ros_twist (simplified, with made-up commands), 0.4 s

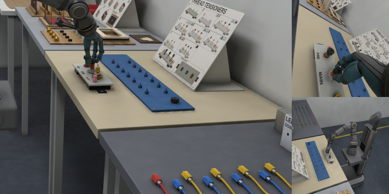R 426 1 71, 0 0 -100, 79 62 0, 17, tips 12 24 105, 22 53 106, 5 54 105. Base. Camera 34 -1536 470, 34 89 -31, 94 -33 8

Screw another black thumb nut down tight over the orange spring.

twist: {linear: {x: -0.002, y: 0.000, z: -0.007}, angular: {x: -0.01, y: 0.02, z: -1.29}}
gripper: {position: 0.002}
thumb: {thumb_x: 0.000, thumb_y: 0.000, thumb_z: 0.000}
index: {index_x: 0.000, index_y: 0.000, index_z: 0.000}
middle: {middle_x: 0.000, middle_y: 0.000, middle_z: 0.000}
cmd_vel: {linear: {x: 0.000, y: 0.000}, angular: {z: 0.000}}
